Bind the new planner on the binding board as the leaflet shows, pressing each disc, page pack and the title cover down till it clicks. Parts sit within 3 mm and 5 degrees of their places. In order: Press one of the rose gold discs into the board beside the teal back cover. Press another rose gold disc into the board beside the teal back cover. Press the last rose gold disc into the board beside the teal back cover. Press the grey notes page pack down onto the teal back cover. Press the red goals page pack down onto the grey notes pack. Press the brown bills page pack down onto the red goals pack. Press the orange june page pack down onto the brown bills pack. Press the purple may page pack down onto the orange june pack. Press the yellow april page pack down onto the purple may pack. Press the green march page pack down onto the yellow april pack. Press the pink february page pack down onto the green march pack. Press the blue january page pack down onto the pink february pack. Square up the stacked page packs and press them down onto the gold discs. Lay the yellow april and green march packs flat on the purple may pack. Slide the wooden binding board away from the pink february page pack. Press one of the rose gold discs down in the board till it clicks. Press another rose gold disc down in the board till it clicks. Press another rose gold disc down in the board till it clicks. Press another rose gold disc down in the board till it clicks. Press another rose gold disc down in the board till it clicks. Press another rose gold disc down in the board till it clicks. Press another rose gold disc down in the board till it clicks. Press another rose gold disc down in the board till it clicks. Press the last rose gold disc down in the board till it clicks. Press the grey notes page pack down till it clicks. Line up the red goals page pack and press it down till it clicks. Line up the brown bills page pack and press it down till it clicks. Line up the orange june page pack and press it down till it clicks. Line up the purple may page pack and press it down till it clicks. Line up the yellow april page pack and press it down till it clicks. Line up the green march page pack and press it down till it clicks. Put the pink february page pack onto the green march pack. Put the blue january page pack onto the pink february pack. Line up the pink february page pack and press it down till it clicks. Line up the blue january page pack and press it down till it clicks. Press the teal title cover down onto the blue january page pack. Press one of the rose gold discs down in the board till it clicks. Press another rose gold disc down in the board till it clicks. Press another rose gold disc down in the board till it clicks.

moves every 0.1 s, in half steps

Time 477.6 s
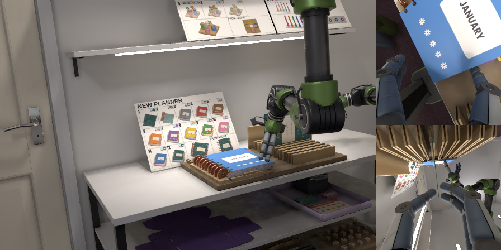C512 R633585680414521453548498412007t500487645i512512646m488511646e685553606 L562609612464591478514528595126t500574645i512428647m488429647e586555522

Lt500497501
Lt500497501
hold
Lt500497501
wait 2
L497500497
hold
Lt500497501
L497500497
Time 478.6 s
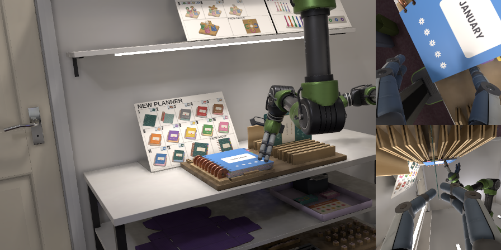C512 R633585680414521453548498412007t500487645i512512646m488511646e685553606 L561609612464591478514528595126t500572645i512428647m488429647e587555521

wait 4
L497500497
Lt500498502
hold
hold
hold
L501492498t500498501
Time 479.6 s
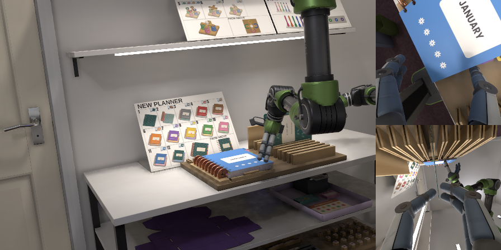C512 R633585680414521453548498412007t500487645i512512646m488511646e685553606 L561609612464591478514528595126t500573646i512428647m488429647e587555521

L504484502t500498500
L498466504503496499500
L488454508504492495500t500498500
L467462514511484490500t500501499
L451480519516476483500
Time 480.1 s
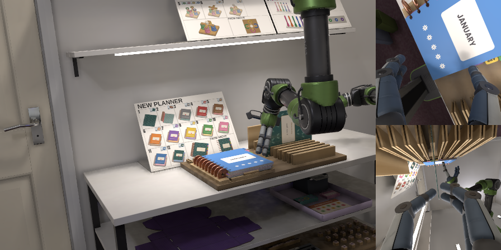C512 R633585680414521453548499412007t500487645i512512646m488511646e685553606 L558602614469593480509524597126t500571646i512428647m488429647e587555523

L438498524520472481500t500502499
L434506525521470479500
L433508526521470479500
L434508525523470480500
L434508525523470480500
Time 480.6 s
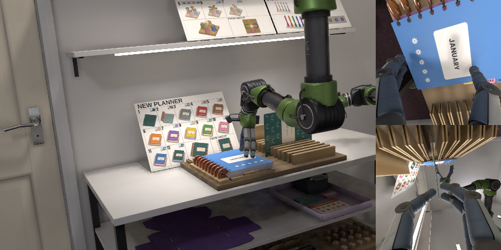C512 R633585680414521453548498412007t500487645i512512646m488511646e685553606 L545604620488599490490509599126t500572645i512428647m488429647e588556529

L435508523523472480500
L442506520519476482500
L456508515515480487500
L473514510
L488522503503494497500
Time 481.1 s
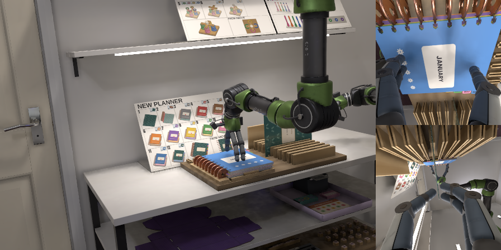C512 R633585680414521453548498412007t500487645i512512646m488511646e685553606 L535606624500600500476500597126t500572645i512428647m488429647e586556534

L498526499
L501524498
L501524498
L501522498
L502528496
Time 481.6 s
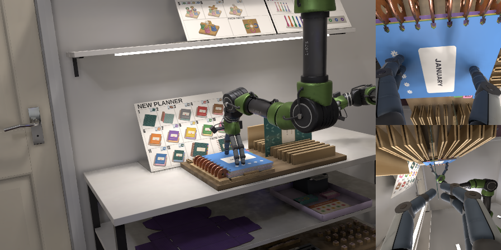C512 R633585679414521453548499412007t500487645i512512646m488511646e685553606 L535609625500600500475500597126t500572645i512427646m488427646e586556535

L503534495
L503534495i500503501m500503501
L503532495
L503522493i500505502m500504502
L503510493t500501500m500505502
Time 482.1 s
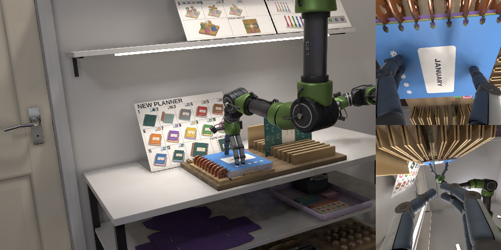C512 R633585679414521453548499412007t500487645i512512646m488511646e685553606 L535610625499600500475500597126t500572645i512426646m488426646e585556535

L503494493
L497480497i500505502m500505502
L479472503m500504502
L452468513502498501500i500502501m500501501
L417474521502494501500i500499499m500498499
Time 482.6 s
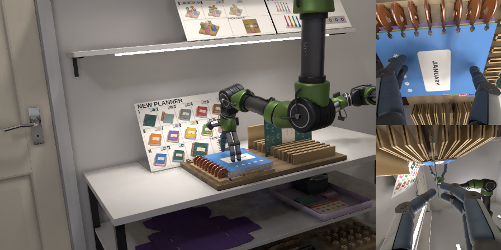C512 R633585680414521453548498412007t500487645i512512646m488511646e685553606 L530605626500600500475500597125t500573645i512431648m488431648e584556537

L392484525500488500500i500498499
L373492527500484500500
L371496527500482500500i500498500
L391500521500484500500
L421502514500488500500
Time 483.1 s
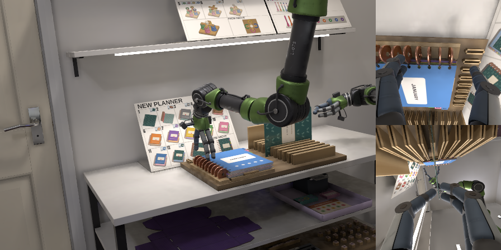C512 R632585680414521453548498412007t500487645i512512646m488511646e685553606 L505604632501600500464500593126t500573645i512428647m488429646e571554551

L455502506
hold
L496500498
hold
hold
hold
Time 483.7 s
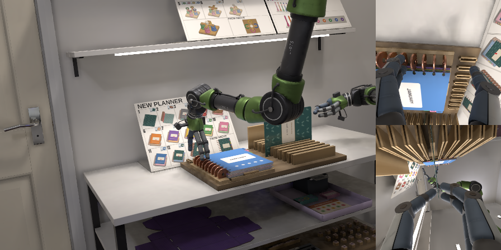C512 R633585679414521453548498412007t500487645i512512646m488511646e685553606 L502605632500600500462500593126t500573645i512428647m488429646e568552554

L503508497
L503516497
L503528497
L503532499
L504532500
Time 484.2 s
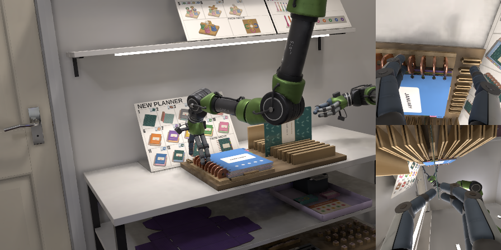C512 R633585679414521453548498412007t500487645i512512646m488511646e685553606 L502610632500600500462500593126t500573645i512428647m488429646e568553553

L506526501
L508516502
L508506502
L508500502
hold
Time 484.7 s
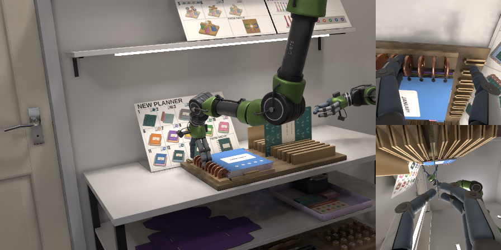C512 R633585679414521453548498412007t500487645i512512646m488511646e685553606 L503612633500600500462500593126t500573645i512428647m488429646e569553553

L504500500
hold
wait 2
L499496497502498501500
L497490497m500500501
L499484497
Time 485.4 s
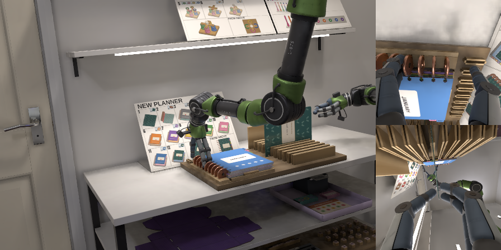C512 R633585680414521453548498412007t500487645i512512646m488511646e685553606 L503612633500600500462500593126t500573645i512428647m488428646e569553553

L501480498
L506486501
L508494502
L512498503
L512498503m500500499
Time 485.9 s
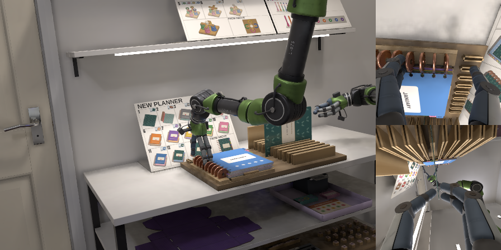C512 R633585680414521453548498412007t500487645i512512646m488511646e685553606 L504610633500600500462500593126t500573645i512428647m488428647e569553553

L512498503
L510498502
hold
hold
L498498499
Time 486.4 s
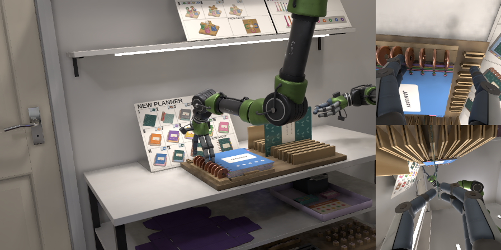C512 R633585680414521453548498412007t500487645i512512646m488511646e685553606 L506610634500600500462500593126t500573645i512428647m488429646e570553553

L495496496
hold
L495496496
L499498497
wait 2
L494500495
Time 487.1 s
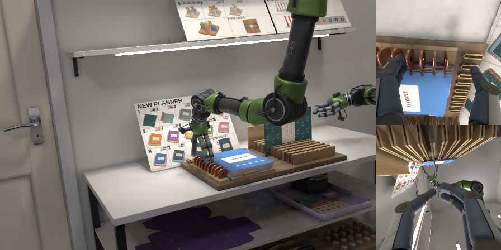C512 R633585680414521453548498412007t500487645i512512646m488511646e685553606 L505609634500600500462500592126t500573645i512428647m488429646e570553553

L486502491
L483506490
L484512491
L492518494
L499518497
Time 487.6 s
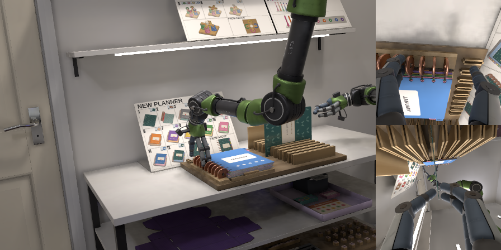C512 R633585680414521453548498412007t500487645i512512646m488511646e685553606 L502611632500600500462500593126t500573645i512428647m488429646e568553553

L504512500
L508506502
L510502502
L510500502
hold
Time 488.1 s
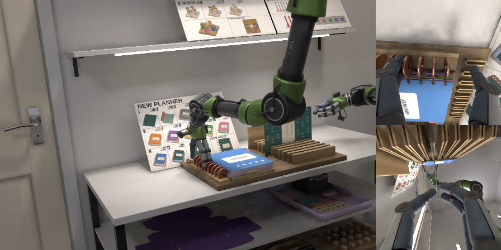C512 R633585679414521453548498412007t500487645i512512646m488511646e685553606 L503613633500600500462500593126t500573645i512428647m488428646e569553553

hold
Lm500500501
hold
Lm500501501
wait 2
L499498497m500501500
L495494496
L494482495
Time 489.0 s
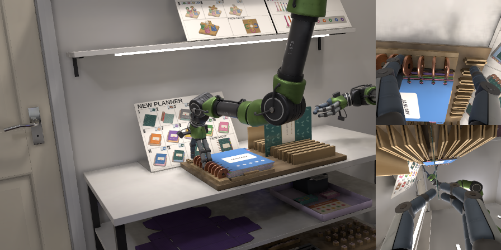C512 R633585679414521453548498412007t500487645i512512646m488511646e685553606 L503613633500600500463500593126t500573645i512428647m488429647e569553553

L495468496
L497458497
L499456497m500499500
L499468497
hold
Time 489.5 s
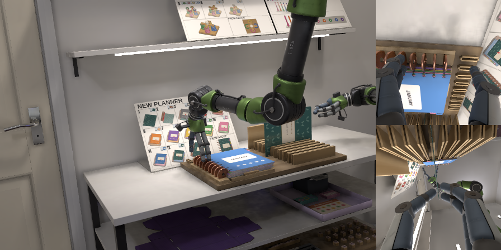C512 R633585679414521453548499412007t500487645i512512646m488511646e685553606 L503605633500600501462500593126t500573645i512428647m488428647e569553553

hold
hold
L526496492495506506500
L552494482489514510500
L587492474484522517500
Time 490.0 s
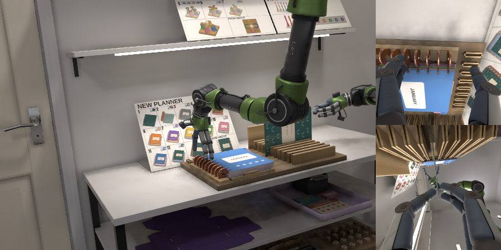C512 R632585680414521453548498412007t500487645i512512646m488511646e685553606 L507605631496600497466502594126t500573645i512428647m488428647e571553552

L605490467480526519500
L620488465478530523500
L623488462477530522500
L623490462477530522500
L621490463477530522500
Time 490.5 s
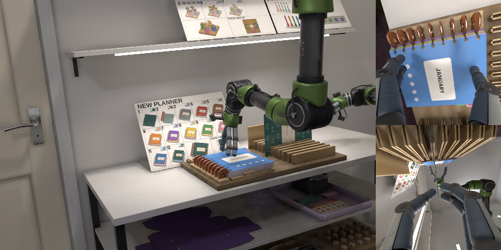C512 R633585679414521453548498412007t500487645i512512646m488511646e685553606 L532602623477596484486513598126t500573645i512428647m488428647e583556539

L621490463477530522500
L621490463477530522500
L621490461475530521500
L619494462476528520500
L605506473482524516500
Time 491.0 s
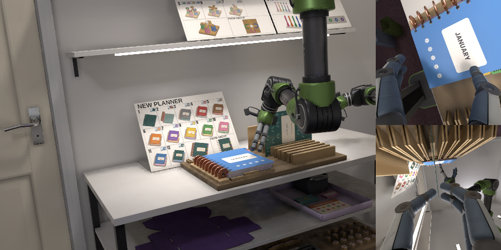C512 R633585679414521453548499412007t500487645i512512646m488511646e685553606 L557600615457587475504530595126t500573645i512428647m488428647e586556527

L586522485486516511500
L553536496
L525540498
L504536500
L499530497501500498500
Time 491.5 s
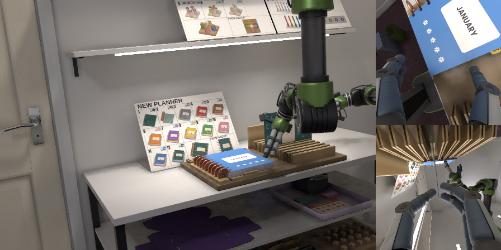C512 R633585680414521453548498412007t500487645i512512646m488511646e685553606 L566607614452584473508534594126t500573645i512428647m488428647e585555527

L494518495
L488508492
L486502491
L486500491
hold
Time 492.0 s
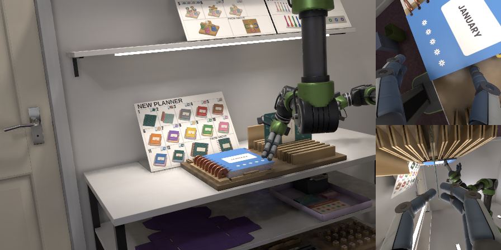C512 R633585680414521453548498412007t500487645i512512646m488511646e685553606 L564609613453584473508534594126t500573645i512428647m488428647e585555525

hold
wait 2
L496500498
L493500497
L492500494
L492498494
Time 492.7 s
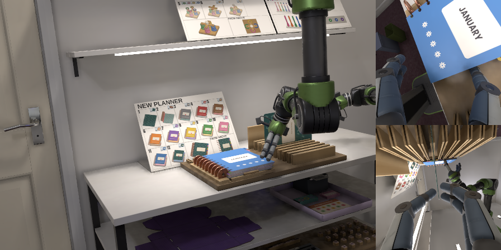C512 R633585680414521453548498412007t500487645i512512646m488511646e685553606 L563609613453584473508534594126t500573645i512428647m488428647e585555525

L494498495
L494498495
L494500495t500498501
hold
hold
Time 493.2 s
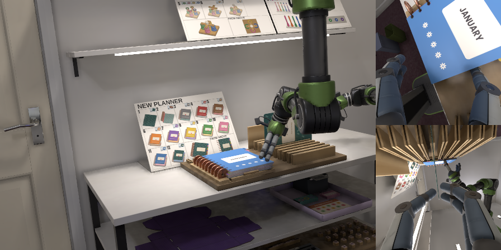C512 R633585680414521453548498412007t500487645i512512646m488511646e685553606 L562609612453584474508534594126t500574645i512428647m488428647e585555524

Lt500497501
Lt500496501
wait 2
L497496497
L497494497t500496502
L497492497
L497492497
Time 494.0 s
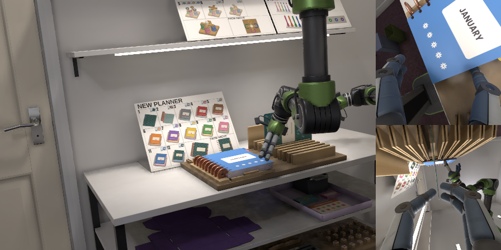C512 R633585680414521453548498412007t500487645i512512646m488511646e685553606 L562608612453584474509534594126t500574645i512428647m488428647e585555524

L497492497t500495502
L497492497
L497492497t500494502
L497492497
L497494497
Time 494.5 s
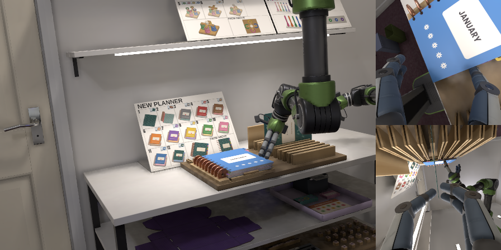C512 R633585680414521453548498412007t500487645i512512646m488511646e685553606 L562607612453584474509534594126t500571646i512428647m488428647e585555524

L497496497t500496501
hold
L497498497
Lt500499501
Lt500499500
Lt500499500
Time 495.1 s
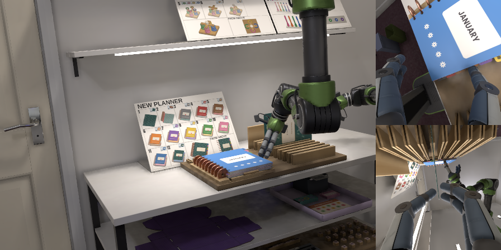C512 R633585680414521453548499412007t500487645i512512646m488511646e685553606 L561606612453584474508534594125t500570646i512428647m488428647e585555524

L501500498t500500499
L506500501499500502500
L514502504497500505500t500501500
L519504507492500516500
L523508508488498525500t500502500
L521510507488498532500
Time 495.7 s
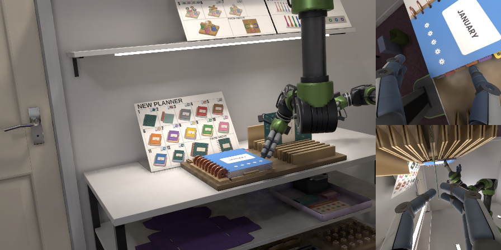C512 R633585679414521453548498412007t500487645i512512646m488511646e685553606 L564607613446579471505538592126t500572646i512428647m488428647e584556527

L514508504489498528500
L504506500493500519500
L496502494496500509500
hold
hold
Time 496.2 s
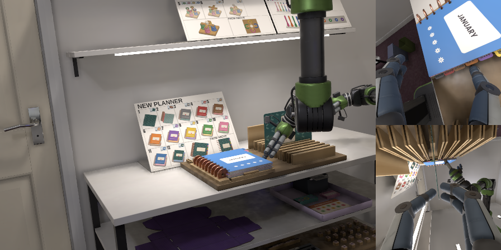C512 R633585680414521453548498412007t500487645i512512646m488511646e685553606 L565608613436569466499543590126t500573645i512428647m488428647e584556531

hold
L498500499
hold
hold
L497500497
L495500496501498498500
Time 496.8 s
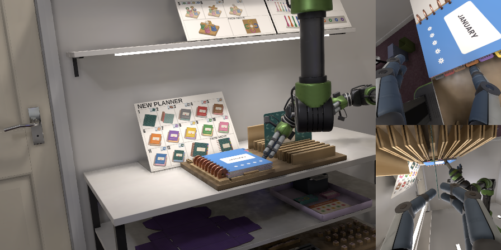C512 R633585680414521453548498412007t500487645i512512646m488511646e685553606 L564608613437570466499543590126t500573645i512428647m488428647e585556531

L494500495
L494500495
hold
L495498496
hold
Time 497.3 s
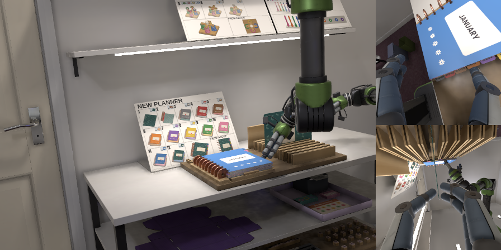C512 R633585680414521453548498412007t500487645i512512646m488511646e685553606 L563608613437570466499543590126t500573645i512428647m488428647e584556531

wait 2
Lt500498501
L499496497
hold
L497494497
Lt500497501
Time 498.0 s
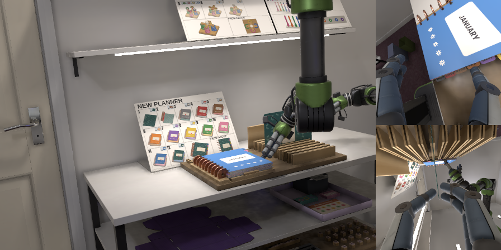C512 R633585680414521453548498412007t500487645i512512646m488511646e685553606 L563608613437570466499543590126t500574645i512428647m488428647e584556531

hold
Lt500497501
hold
Lt500497501
Lt500496501
L499498497
L499496497
L499494497
L496492498
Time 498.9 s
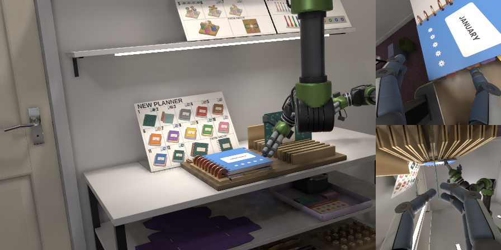C512 R633585680414521453548498412007t500487645i512512646m488511646e685553606 L563607613437570466499543590126t500572645i512428647m488428647e584556531

hold
L497494497
hold
hold
L499498497
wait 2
L499496497
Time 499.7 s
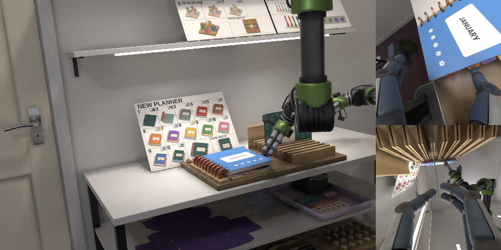C512 R633585680414521453548498412007t500487645i512512646m488511646e685553606 L563606613437570466499543590126t500572645i512428647m488428647e584556531

Lt500497502
L499494497
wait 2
L497498497
L497500497
L497502497
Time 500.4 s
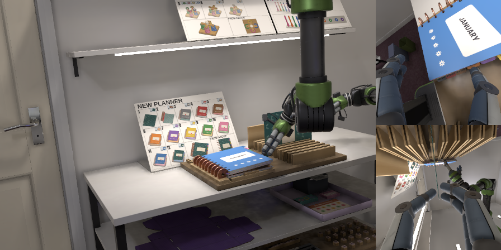C512 R633585680414521453548498412007t500487645i512512646m488511646e685553606 L563606613437570466499543590126t500573646i512428647m488428647e584556531

L499504497t500496501
L499504497
L499504497
L497504497
L497504497
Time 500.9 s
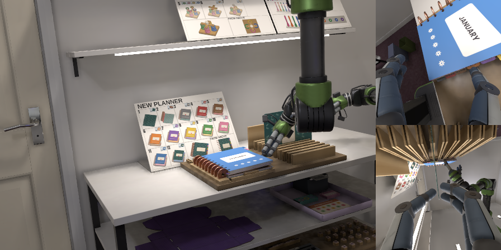C512 R633585680414521453548498412007t500487645i512512646m488511646e685553606 L563607613437570466499543590126t500572646i512428647m488428647e584556531

L497504497
L499504497t500497501
L497504497t500497500
L497504497
hold
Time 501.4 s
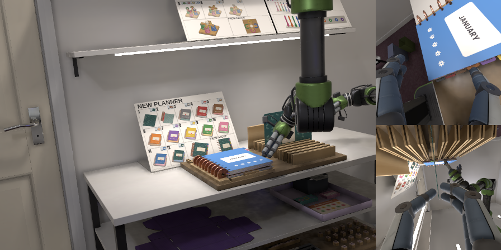C512 R633585680414521453548498412007t500487645i512512646m488511646e685553606 L563608613437570466499543590126t500572645i512428647m488428647e584556531

L501502498t500498501
L504502500
L506502501
L508500502
Lt500499501
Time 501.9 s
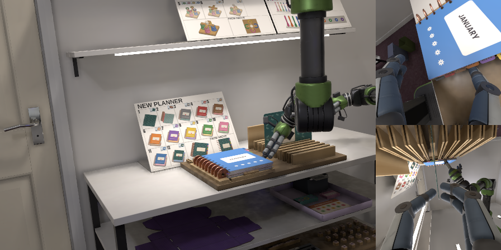C512 R633585680414521453548498412007t500487645i512512646m488511646e685553606 L564609613437570466499543590125t500571646i512428647m488428647e585556531

Lt500501500
hold
Lt500502500
Lt500502500
L501498498
L504492500
L506480501
